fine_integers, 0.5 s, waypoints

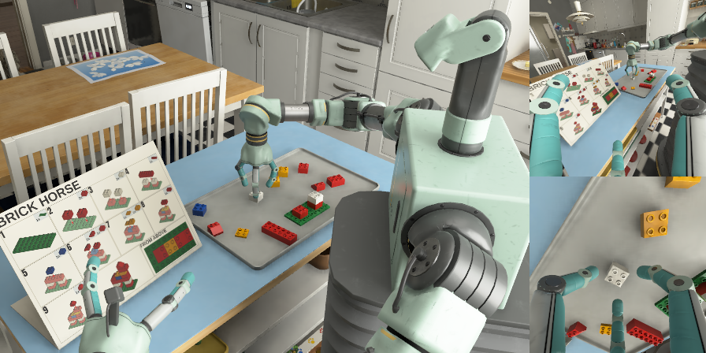R 446 -459 871, 0 0 -100, -93 36 0, 63, tips 0 -39 147, 34 20 147, -34 19 147. L 486 232 1116, 11 -98 -14, -91 -16 38, 142, tips 0 82 147, 71 -41 147, -71 -41 147. Base. Camera 203 729 1676, 15 -83 -54, -98 -19 1
44601,-45927,87091,17716,-25939,-87,6267,0,-3948,14673,3417,1981,14701,-3389,1936,14706,48648,23219,111615,15587,-9099,9424,14210,0,8202,14656,7109,-4104,14653,-7109,-4104,14653,0,0,0

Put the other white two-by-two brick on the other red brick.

44654,-45904,85245,17759,-25933,-57,4027,0,-2747,14673,2317,1382,14701,-2289,1336,14706,48636,23219,111613,15580,-9103,9434,14210,0,8202,14656,7111,-4105,14652,-7110,-4105,14652,-16,-13,0
